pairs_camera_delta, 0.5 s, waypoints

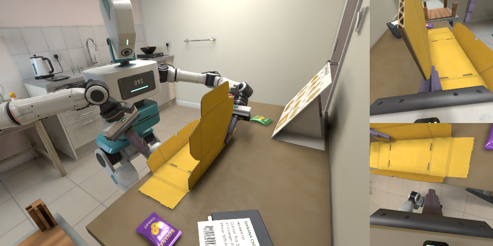R -156 102 664, 38 74 56, -51 67 -54, 0. L 168 71 752, -42 86 -31, -83 -22 52, 3. Camera 451, -7 -89 -45

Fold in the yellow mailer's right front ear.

R: position x=+16 y=+36 z=+9 rotation rx=-0.1 ry=+0.1 rz=+0.4 | L: position x=+2 y=+3 z=+1 rotation rx=-0.3 ry=+0.2 rz=-0.4 grip=-3
